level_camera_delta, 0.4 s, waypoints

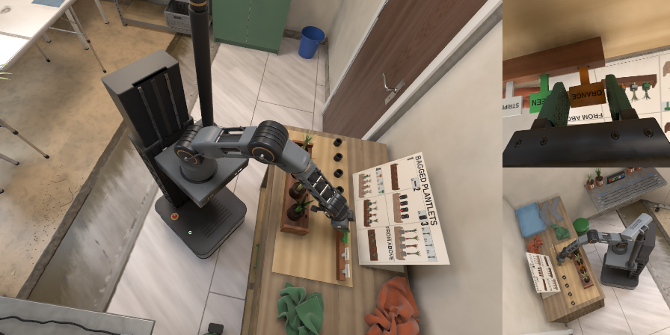R 478 882 244, 59 80 -13, 23 -1 97, 51. Base. Camera 965, 10 88 47, 99 -11 0

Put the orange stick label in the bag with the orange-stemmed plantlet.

R500500500500501500485 B500500500
